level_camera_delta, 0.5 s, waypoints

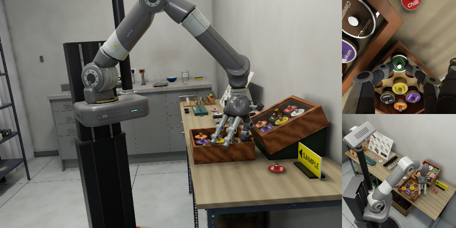R 245 364 1033, 0 100 -1, -77 0 -64, 26, tips 0 -26 176, 30 125 157, 0 24 178, -30 125 156. Base. Camera 439, -2 23 97, 100 8 0

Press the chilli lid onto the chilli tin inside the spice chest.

R504454492500502500483t500509498i500498502m500487496r500497503 B500500500
